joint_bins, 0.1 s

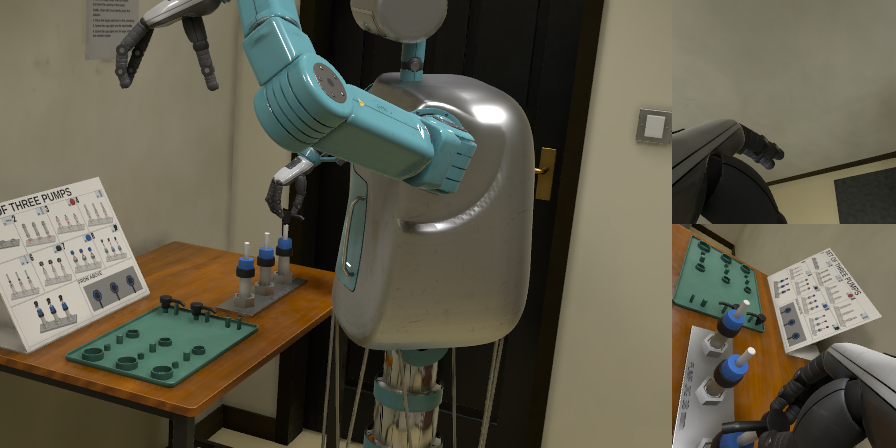R joints -42 52 62 73 99 -79 -74, 192 -669 192, 0 0 -100, 93 36 0, 19, tips 15 29 124, 20 63 126, 3 63 125. L joints 114 45 -55 106 83 -114 56, 433 224 605, 0 0 -100, -100 0 0, 96, tips 15 12 123, 21 -106 124, 4 -106 125. Torso joints 371. Base. Camera 357 1535 761, -13 -96 -26, -99 11 7

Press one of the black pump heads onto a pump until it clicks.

129 129 126 125 129 127 124 10 128 128 128 128 128 128 128 128 128 128 128 128 128 128 128 128 255 128 128 128 128 128 128 128 128 128 128 128 128 128
